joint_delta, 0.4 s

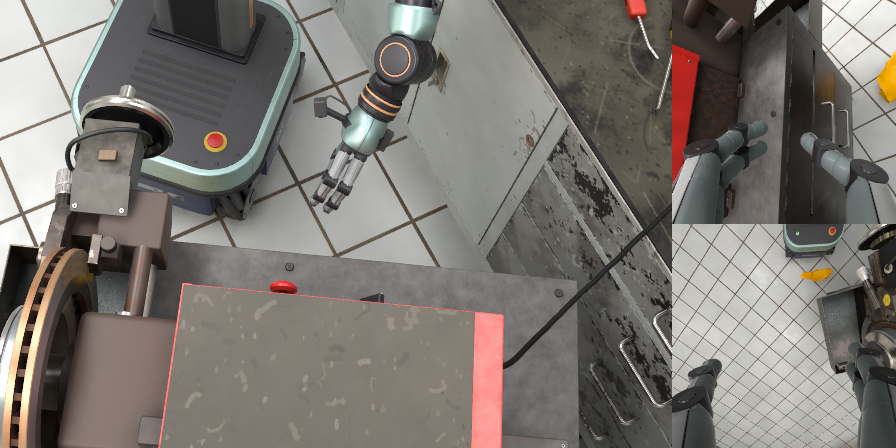R joints 57 0 58 0 -115 -90, 657 -237 697, 0 0 -100, 0 100 0, 126, tips 0 -75 146, 12 74 147, -12 74 147. L joints -21 32 73 99 -25 -58, 401 414 345, 69 -24 -68, -72 -17 -67, 34, tips 0 26 145, 12 -25 146, -12 -25 146. Torso joints 846. Camera 973 527 1675, -37 -6 -93, -31 95 7

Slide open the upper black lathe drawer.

R501500500500499500500 L498501503499501503501t500500500i500500500m500499500 T457
